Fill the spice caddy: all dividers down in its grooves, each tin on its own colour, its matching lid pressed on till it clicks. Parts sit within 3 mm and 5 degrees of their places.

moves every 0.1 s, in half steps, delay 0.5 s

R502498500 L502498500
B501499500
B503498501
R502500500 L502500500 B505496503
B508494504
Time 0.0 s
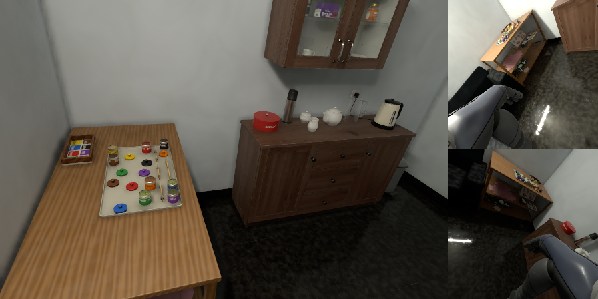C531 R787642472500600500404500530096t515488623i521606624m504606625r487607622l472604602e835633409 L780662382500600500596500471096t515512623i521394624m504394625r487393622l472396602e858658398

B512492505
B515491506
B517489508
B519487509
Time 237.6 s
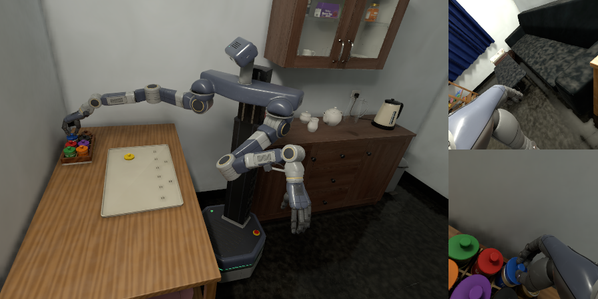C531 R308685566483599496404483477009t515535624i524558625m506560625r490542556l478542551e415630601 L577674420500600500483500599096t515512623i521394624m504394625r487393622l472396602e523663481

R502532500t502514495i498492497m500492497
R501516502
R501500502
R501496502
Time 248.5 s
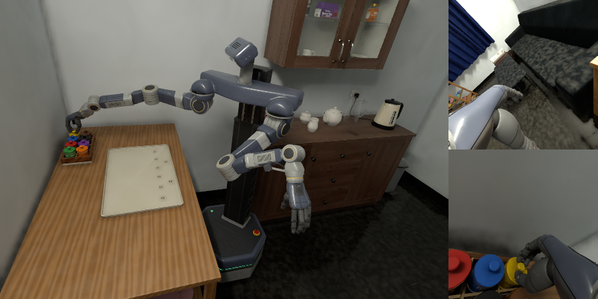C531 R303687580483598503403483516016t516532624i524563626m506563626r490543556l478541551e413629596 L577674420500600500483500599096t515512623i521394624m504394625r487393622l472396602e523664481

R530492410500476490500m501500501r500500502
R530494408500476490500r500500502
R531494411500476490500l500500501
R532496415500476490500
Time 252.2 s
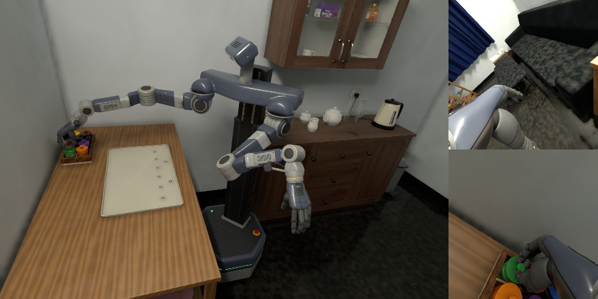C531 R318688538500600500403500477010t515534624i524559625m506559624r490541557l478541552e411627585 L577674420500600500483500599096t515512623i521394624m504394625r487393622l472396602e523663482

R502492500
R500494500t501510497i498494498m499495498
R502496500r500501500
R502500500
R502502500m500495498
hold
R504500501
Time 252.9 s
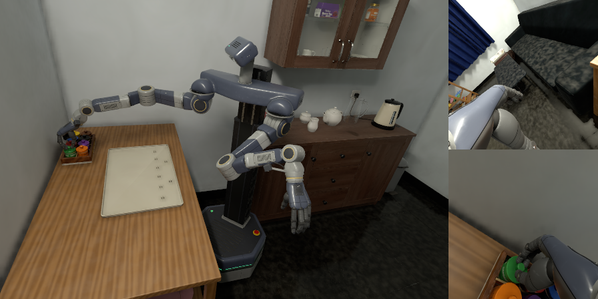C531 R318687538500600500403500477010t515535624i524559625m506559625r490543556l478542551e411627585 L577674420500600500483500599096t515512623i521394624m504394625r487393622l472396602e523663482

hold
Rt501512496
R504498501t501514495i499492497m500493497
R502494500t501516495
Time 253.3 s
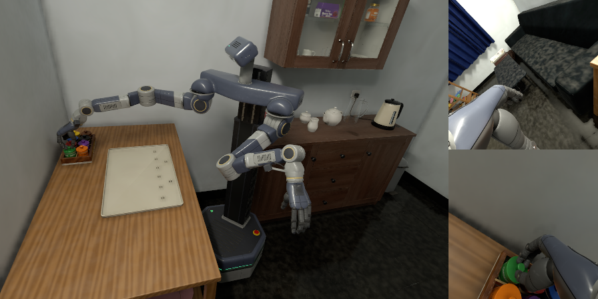C531 R318687538500600500403500477010t515534624i524559625m506559625r490543556l478542551e411627584 L577674420500600500483500599096t515512623i521394624m504394625r487393622l472396602e523663482

R500492500t501513496m500494498
R500494500t501510497i499494498m500495498
R501498502
R501502502
R502502500
hold
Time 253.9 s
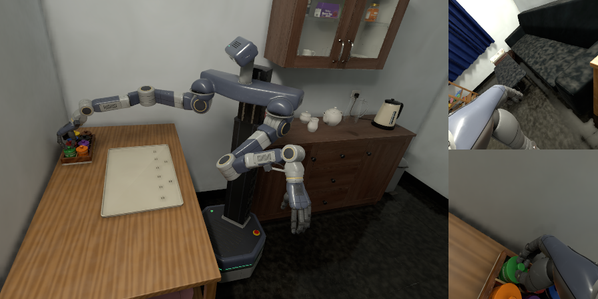C531 R317687538500600500403500477009t515534624i524559625m506559625r490543556l478542551e410627584 L577674420500600500483500599096t515512623i521394624m504394625r487393622l472396602e523663482

Rt501512496
Rt501513496i498493498m500494498
Rt502515495m500493497
Rt501508498i499496499m500496499
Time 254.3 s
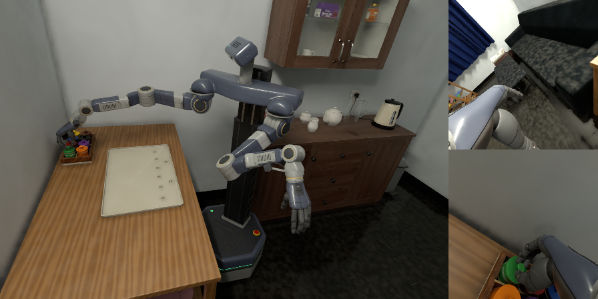C531 R317688538500600500403500477010t515534624i524558625m506559625r490543556l478542551e410628583 L577674420500600500483500599096t515512623i521394624m504394625r487393622l472396602e523663482

R504502501t500499500i501500500m499500500
Rt500498500i501502500m500502500
R504500501t500497500i500503500m500503500
R504496501t500497500i500504500m500504500
R504490501t500493500i500508500m500508500r500499502l500499501
R503476503t500485500i500516500m500516500r500500504l500500503
R505460505500502500500t500485500i499516500m500515500r500499504l500499503
R509442514500506500500r500497504l501498506
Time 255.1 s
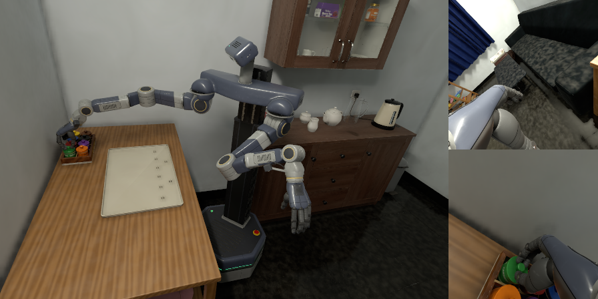C531 R317688538500600500403500477014t515532624i525560625m506561625r490543556l478542551e410628583 L577674420500600500483500599096t515512623i521394624m504394625r487393622l472396602e523663482

R515426530500510500500r500497504e511450531
R525422551500516500500r500499504l500500503
R531426567500522500500r500501503l501500502
R536432574500526500500r500500502
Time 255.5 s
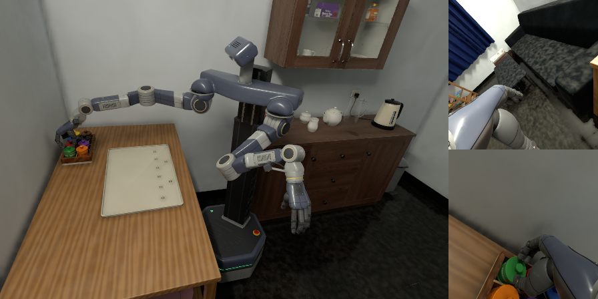C531 R317684538500600500402500478041t515519624i524575625m506575625r490543559l478541553e411625584 L577674420500600500483500599096t515512623i521394624m504394625r487393622l472396602e523663482

R535436576500528500500r500500502l501500501
R534438574500526498500l500500501e526472545
R532440571500524498500e524494545
R529448560500520500500e518508537
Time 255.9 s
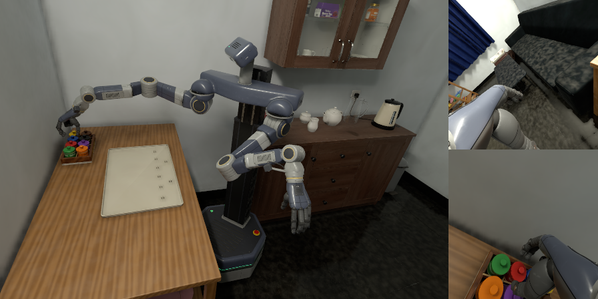C531 R321668548500600500401500490050t514514624i524579625m506579625r490540564l478540558e414614595 L577674420500600500483500599096t515512623i521394624m504394625r487393622l472396602e523664481

R522462546500514500500e511504523
R514476526500508498500e508498510
R508488510500504500500
hold
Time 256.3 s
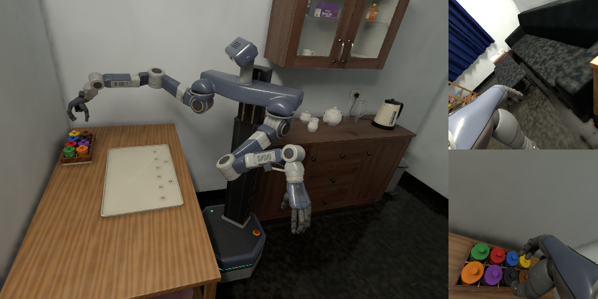C531 R328655565500600500400500510050t514514624i524579625m506579625r490540566l479539559e420608607 L577674420500600500483500599096t515512623i521394624m504394625r487393622l472396602e523663481

hold
hold
hold
hold
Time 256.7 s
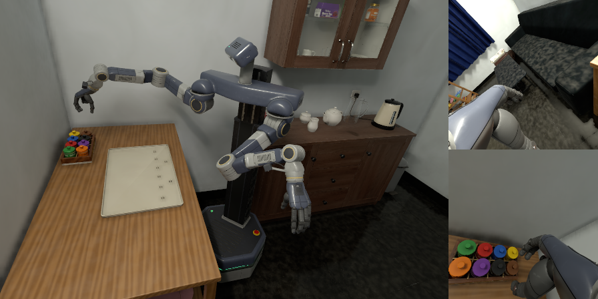C531 R331649571500600500401500517050t514514624i524579625m506579625r490540566l478539560e423608611 L577674420500600500483500599096t515512623i521394624m504394625r487393622l472396602e523664481

hold
hold
hold
hold
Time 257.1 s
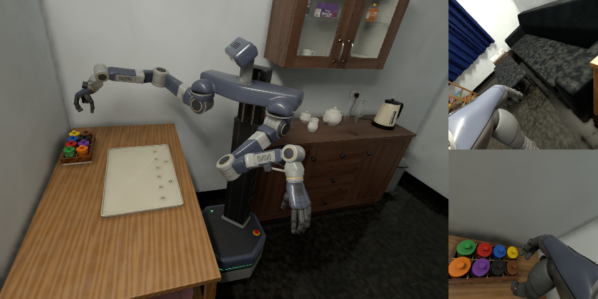C531 R331649571500600500402500517050t514514624i524579625m506579625r490540566l478539560e423608611 L577674420500600500483500599096t515512623i521394624m504394625r487393622l472396602e523664481

hold
hold
hold
hold
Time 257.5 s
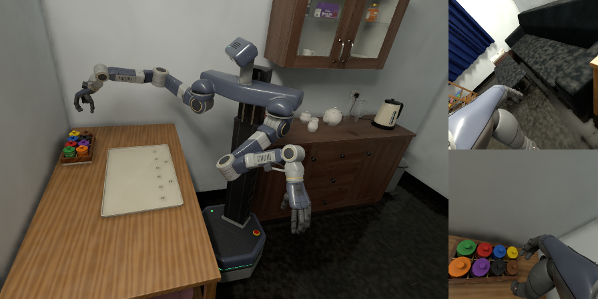C531 R331649571500600500401500517050t514514624i524579625m506579625r490540566l478539560e423608611 L577674420500600500483500599096t515512623i521394624m504394625r487393622l472396602e523664481

done
